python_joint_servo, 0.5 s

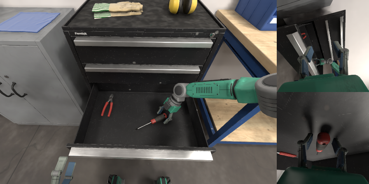R joints 72 18 60 62 -58 -46 -91, 512 -128 16, -19 36 -91, -89 -46 0, 58. L joints 11 52 73 133 -91 101 10, 213 240 219, 100 0 0, 0 0 100, 60. Torso joints 206. Base. Head 2 49. Camera 119 4 701, 65 2 -76, 3 -100 0
right.servo_j([1.256, 0.322, 1.046, 1.076, -1.006, -0.809, -1.590])
right.gripper.move(0.058)
left.servo_j([0.187, 0.915, 1.273, 2.324, -1.589, 1.759, 0.173])
left.gripper.move(0.060)
torso.move(0.206)
base.move(0.000, 0.000, 0.000)
head.move(0.031, 0.863)

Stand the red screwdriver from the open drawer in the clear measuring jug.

right.servo_j([1.258, 0.322, 1.044, 1.077, -1.006, -0.809, -1.588])
right.gripper.move(0.003)
